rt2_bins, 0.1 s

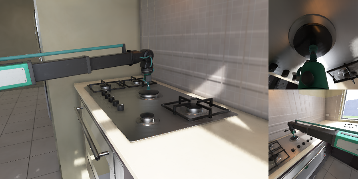R 748 -589 44, 5 -4 -100, 43 -90 6, 40. Camera -312 -927 336, 90 36 -25, 36 -93 -4

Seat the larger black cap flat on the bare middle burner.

0 126 130 138 120 117 128 0
